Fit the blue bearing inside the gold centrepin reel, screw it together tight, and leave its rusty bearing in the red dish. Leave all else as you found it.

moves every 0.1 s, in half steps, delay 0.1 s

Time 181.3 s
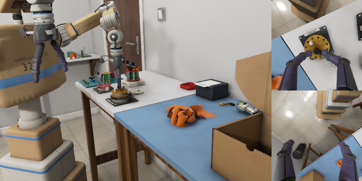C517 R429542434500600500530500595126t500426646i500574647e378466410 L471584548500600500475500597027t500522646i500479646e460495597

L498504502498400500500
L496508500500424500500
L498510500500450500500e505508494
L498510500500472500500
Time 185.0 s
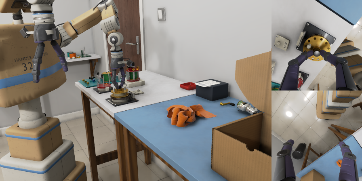C517 R429542434500600500530500595126t500426646i500574647e378466410 L471587548500600500439500420015t500516645i500485646e458490594

L498498500500608500500
L498496500500598500500
L498496500500572500500
L498496500500548500500
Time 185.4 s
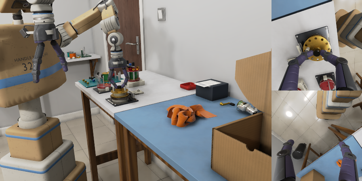C517 R429542434500600500530500595126t500426646i500574647e378466410 L471587548500600500402500481015t500516645i500485646e458491594

L498496500500524500500
hold
hold
L498496500500498500500t500483492i500525488
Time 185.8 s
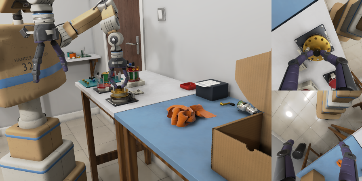C517 R429542434500600500530500595126t500426646i500574647e378466410 L471587548500600500400500496015t500516645i500485646e458490594

L498494500500496500500t500494498i500509497
L496490500500490500500t500501500i500499500
L496486500500484500500t500503500i500497500
L498482502500464500500t500503500i500497500
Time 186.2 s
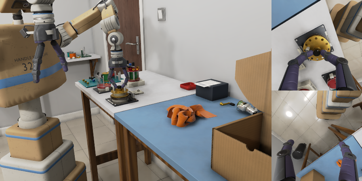C517 R429542434500600500530500595126t500426646i500574647e378466410 L471586548500600500400500491019t500518646i500483647e458490594

L498484502500440500500
L498490500500412498500i500498500
L498494500500392500500t500502500i500498500
L498498502500384500500i500498500e504508500
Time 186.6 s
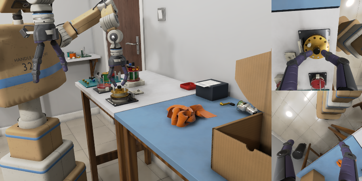C517 R429542434500600500530500595126t500426646i500574647e378466410 L471584548500600500416500446023t500520646i500480646e458490595

L498498502500380500500
L498498500500380500500
L498498500500378500500
L498498502500380500500e504508498
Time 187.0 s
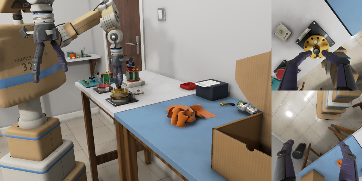C517 R429542434500600500530500595126t500426646i500574647e378466410 L471584548500600500485500401026t500522646i500479646e459492596

L498496500500380500500
L496496500500378500500
L496498502500380500500
L498498502500378500500
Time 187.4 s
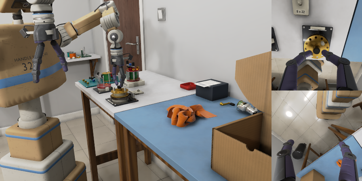C517 R429542434500600500530500595126t500426646i500574647e378466410 L471584548500600500565500424026t500522646i500479646e459494597

L498498500500380500500e501498494
L498498500500378500500e497488492
L498496500500382500500
L498496500500378500500
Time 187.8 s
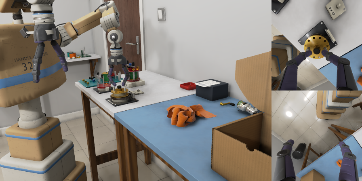C517 R429542434500600500530500595126t500426646i500574647e378466410 L471584548500600500600500498026t500522646i500479646e459494597

L498498500500378500500e504508498
L498498500500380500500e499492494
L498498502500384500500
L498502502500400500500e502504498
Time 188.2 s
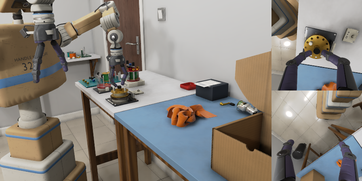C517 R429542434500600500530500595126t500426646i500574647e378466410 L471584548500600500567500574026t500522646i500479647e460494597

L498510502500422500500
L498512500500450500500
L498510500500474500500
L496506500500488500500
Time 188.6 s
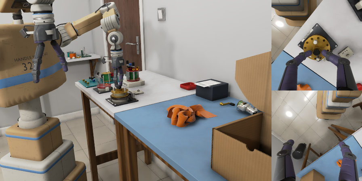C517 R429542434500600500530500595126t500426646i500574647e378466410 L471586548500600500525500597026t500522646i500479646e460496596

hold
hold
hold
L500496500500504500500t500496500i500505500
hold
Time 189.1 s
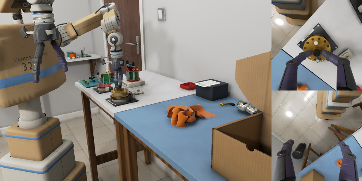C517 R429542434500600500530500595126t500426646i500574647e378466410 L471587548500600500521500598026t500522646i500479646e461497596

L498496502500506500500t500496500i500505500
L498498502498510500500t500496500i500505500
L498498500498518500500t500496499i500507498
L498498500500532500500t500488495i500520491
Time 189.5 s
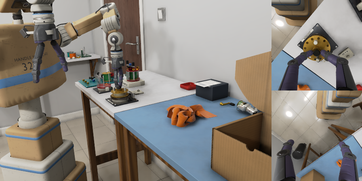C517 R429542434500600500530500595126t500426646i500574647e378466410 L471587548500600500526500597019t500518646i500482647e461497597

L498498500500566500500t500480490i500531483e497488492
L498498500500600498500t500478489i500532482
L496496502500618498500t500478489i500533482
L498496502500620500500
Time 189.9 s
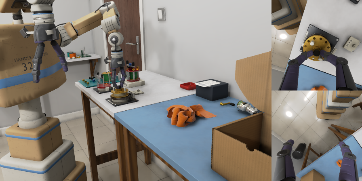C517 R429542434500600500530500595126t500426646i500574647e378466410 L471587548500600500565500576015t500516645i500484646e460495596

L498496500500626500500
L498496500500620500500e497488492
L498496500500612498500
L498496500500596498500
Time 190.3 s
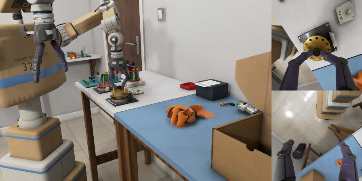C517 R429542434500600500530500595126t500426646i500574647e378466410 L471587548500600500600500500015t500516645i500484646e459493596

L498496500500572498500
L498496500500548500500
L498496500500524500500
hold
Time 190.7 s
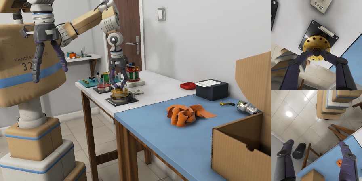C517 R429542434500600500530500595126t500426646i500574647e378466410 L471587548500600500586500450015t500516645i500485646e459492595

hold
L498496500500514500500t500475487i500538477
L498496500500528500500t500466480i500547465
L498496500500534500500t500465478i500549463e497490494
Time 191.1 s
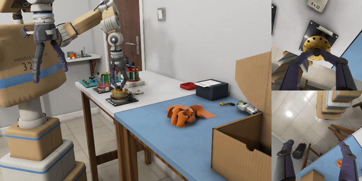C517 R429542434500600500530500595126t500426646i500574647e378466410 L471587548500600500583500444015t500516645i500485646e459492595

L498496502500534498500i500549462
L498496502500534498500
L498496502500534500500
L498496502500534500500
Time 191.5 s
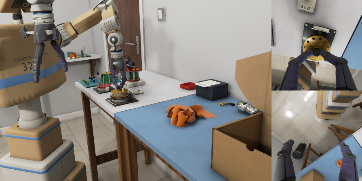C517 R429542434500600500530500595126t500426646i500574647e378466410 L471587548500600500567500426014t500515645i500485646e458491594

L498496500500536500500
L498496500500536500500
L498496502500534500500
L498496502498534500500
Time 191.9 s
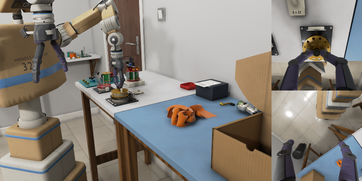C517 R429542434500600500530500595126t500426646i500574647e378466410 L471587548500600500546500411014t500515645i500485646e458490594

L498496500498534500500e506514505
L498496500500534500500
L498496502500534498500
L498496502500534498500
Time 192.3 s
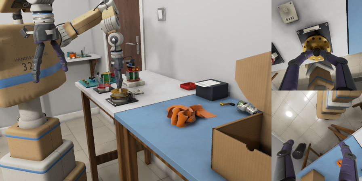C517 R429542434500600500530500595126t500426646i500574647e378466410 L471587548500600500523500403014t500515645i500485646e459492595

L498496500500532500500
L498496500500526500500
L498496500498518500500
L498498502500492500500
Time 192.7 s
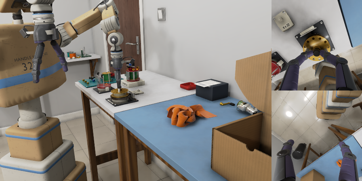C517 R429542434500600500530500595126t500426646i500574647e378466410 L471587548500600500502500400014t500515645i500485646e459491594

hold
hold
hold
hold
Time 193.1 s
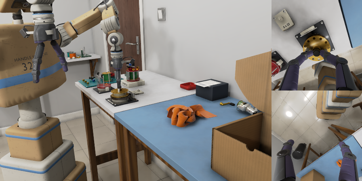C517 R429542434500600500530500595126t500426646i500574647e378466410 L471587548500600500505500400014t500515645i500485646e459491594

L498496502500510500500t500465477i500550460
L498496502498520500500t500464477
L498496502498524500500
L498496502500524500500
L498496502500516500500t500464476
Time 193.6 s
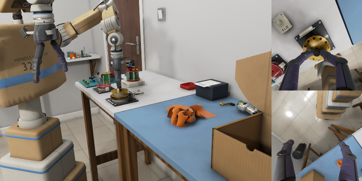C517 R429542434500600500530500595126t500426646i500574647e378466410 L471587548500600500495500400014t500515645i500485646e459491595

hold
hold
L498496502500512500500
L498496502500520500500
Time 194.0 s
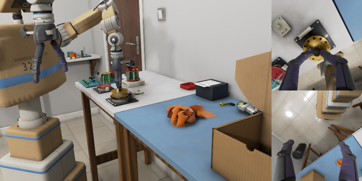C517 R429542434500600500530500595126t500426646i500574647e378466410 L471587548500600500488500401014t500515645i500485646e459491595

L498496502500516500500
hold
hold
L498496502500504498500t500471484i500542473
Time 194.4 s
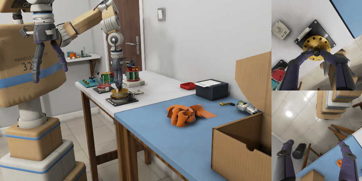C517 R429542434500600500530500595126t500426646i500574647e378466410 L471587548500600500479500402014t500515645i500485646e459491594

L498494502500506498500t500490496i500516494
L498494502500506500500t500501500i500499500
L498492502498506500500t500503500i500497500
L498486500t500504500i500495500
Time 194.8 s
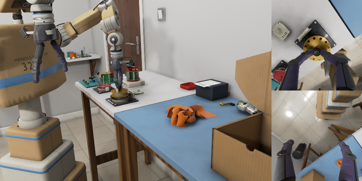C517 R429542434500600500530500595126t500426646i500574647e378466410 L471587548500600500477500403016t500517645i500484646e458491594

L498476500500500500500t500511500i500488500
L496456502498496496500t500511500i500489500
L492438501497494492500t500507500i500493500
L487416505492496483500e459452532
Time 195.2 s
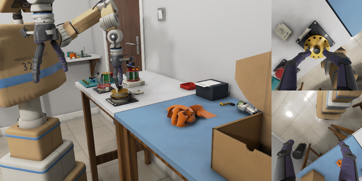C517 R429542434500600500530500595126t500426646i500574647e378466410 L471582548501600499477500403036t500527645i500475646e457488596

L485406507490498477500t500499501
L485410507490500477500
L487426505492500481500
L492446501495500487500
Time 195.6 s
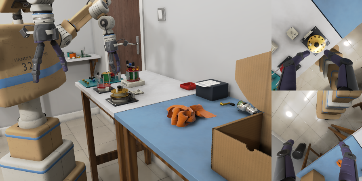C517 R429542434500600500530500595126t500426646i500574647e378466410 L469565549516599493478497402039t500528646i500472646e447479604

L496466502497500492500
hold
L496494502
hold
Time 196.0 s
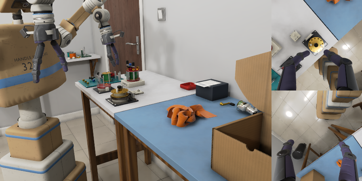C517 R429542434500600500530500595126t500426646i500574647e378466410 L468557549522597490478495403039t500528646i500472646e443476608

hold
hold
hold
hold
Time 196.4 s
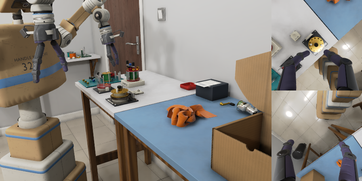C517 R429542434500600500530500595126t500426646i500574647e378466410 L468557549522597490478495403039t500528646i500472646e443476608

hold
hold
hold
hold
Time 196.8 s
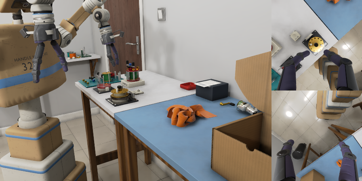C517 R429542434500600500530500595126t500426646i500574647e378466410 L468557549522597490478495403039t500528646i500472646e443476608

done
